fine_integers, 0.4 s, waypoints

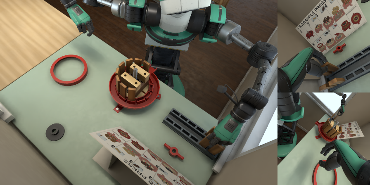R 272 -430 192, 0 0 -100, 51 86 0, 21, tips 15 28 124, 23 64 125, 6 65 126, -10 40 66, -22 39 60. L 697 210 157, 1 0 -100, -86 51 -1, 7, tips 15 -35 124, 24 -57 125, 6 -56 125, -10 -40 61, -21 -40 55. Base. Camera 975 -90 895, -50 -3 -87, -16 99 6
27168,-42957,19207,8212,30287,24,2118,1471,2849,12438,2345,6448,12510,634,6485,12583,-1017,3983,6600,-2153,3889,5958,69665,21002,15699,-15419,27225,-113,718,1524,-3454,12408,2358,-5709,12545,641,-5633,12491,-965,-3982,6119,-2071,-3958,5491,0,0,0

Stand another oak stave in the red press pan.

27131,-42978,19199,8211,30284,30,2127,1479,2872,12438,2353,6465,12559,632,6489,12580,-1021,3990,6604,-2129,3885,5964,62597,13902,20139,-13768,28087,-89,0,1623,-4969,11903,2221,-4996,12295,577,-4922,12165,-965,-4031,5829,-2071,-3977,5248,11,-4,0
